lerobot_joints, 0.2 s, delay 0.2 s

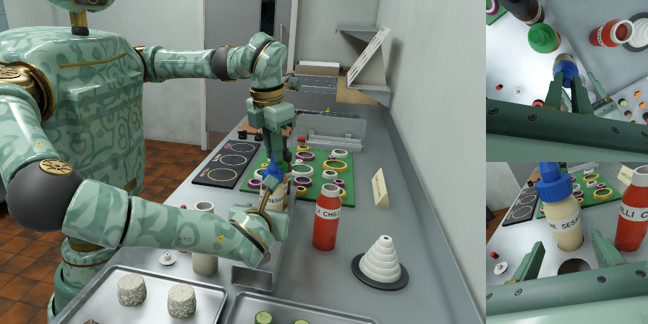R joints 83 41 -101 75 -26 60 -120, 540 -96 985, 0 95 -30, 100 0 -1, 72. L joints 101 -6 -80 60 125 -131 -24, 540 -39 1097, 13 13 -98, 70 -71 0, 15. Torso joints 344. Base. Camera 648 -761 1387, -22 89 -39, 97 25 2
{"right_j1.pos": 83.2, "right_j2.pos": 41.2, "right_j3.pos": -101.3, "right_j4.pos": 75.0, "right_j5.pos": -26.3, "right_j6.pos": 59.8, "right_j7.pos": -120.2, "right_grip.pos": 66, "left_j1.pos": 100.5, "left_j2.pos": -5.9, "left_j3.pos": -79.5, "left_j4.pos": 59.7, "left_j5.pos": 125.5, "left_j6.pos": -130.8, "left_j7.pos": -24.4, "left_grip.pos": 13, "t1.pos": 343.5, "forward.pos": 0.0, "left.pos": 0.0, "turn_left.pos": 0.0}

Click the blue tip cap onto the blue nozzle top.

{"right_j1.pos": 83.1, "right_j2.pos": 41.2, "right_j3.pos": -101.3, "right_j4.pos": 75.0, "right_j5.pos": -26.3, "right_j6.pos": 59.7, "right_j7.pos": -120.2, "right_grip.pos": 66, "left_j1.pos": 99.6, "left_j2.pos": -6.0, "left_j3.pos": -79.5, "left_j4.pos": 59.5, "left_j5.pos": 124.0, "left_j6.pos": -130.0, "left_j7.pos": -25.0, "left_grip.pos": 6, "t1.pos": 343.7, "forward.pos": 0.0, "left.pos": 0.1, "turn_left.pos": 0.0}
